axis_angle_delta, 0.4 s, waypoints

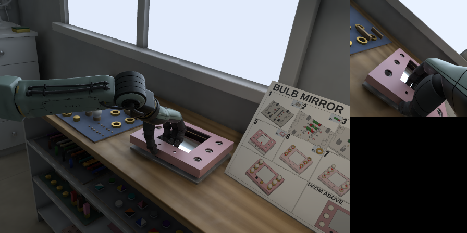R 523 -216 55, 13 -1 -99, 99 11 13, 39, tips 20 26 149, 26 84 150, 5 85 150, -16 85 145. Base. Camera -21 -716 498, 69 58 -43, 67 -74 9

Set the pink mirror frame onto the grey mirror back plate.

position: 0.0 0.0 -0.5; rotation: -0.30 -0.95 -0.02 0.3; gripper: 2.5; thumb: 0.1 2.9 -0.8; index: 0.0 -1.7 -0.5; middle: 0.0 -0.8 -0.3; ring: 0.0 -0.3 -0.1
base: 0.0 0.0 0.0
